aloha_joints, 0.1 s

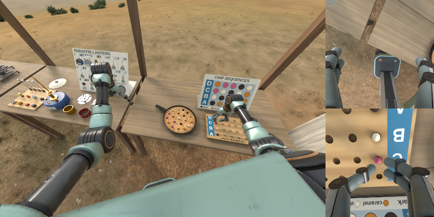R joints 12 40 69 39 -85 -80, 454 -539 73, 0 0 -100, 41 91 0, 13, tips 0 -15 144, 12 15 146, -12 14 146. L joints 48 -10 65 -7 -114 95, 628 150 267, 0 0 -100, 0 -100 0, 126, tips 0 75 145, 12 -74 147, -12 -74 147. Torso joints 859. Base. Camera 127 -20 793, 59 -14 -79, -23 -97 0
[0.846, -0.180, 1.138, -0.131, -1.989, 1.654, 1.00, 0.000, 0.075, 0.145, 0.012, -0.074, 0.147, -0.012, -0.074, 0.147, 0.212, 0.703, 1.199, 0.686, -1.490, -1.390, 0.10, 0.000, -0.015, 0.144, 0.012, 0.015, 0.146, -0.012, 0.014, 0.146, 0.859, 0.000, 0.000, 0.000]

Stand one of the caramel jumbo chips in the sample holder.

[0.847, -0.179, 1.135, -0.129, -1.987, 1.654, 1.00, 0.000, 0.075, 0.145, 0.012, -0.074, 0.147, -0.012, -0.074, 0.147, 0.213, 0.662, 1.292, 0.645, -1.558, -1.322, 0.16, 0.000, -0.019, 0.145, 0.012, 0.018, 0.147, -0.012, 0.017, 0.147, 0.859, 0.000, 0.000, 0.000]
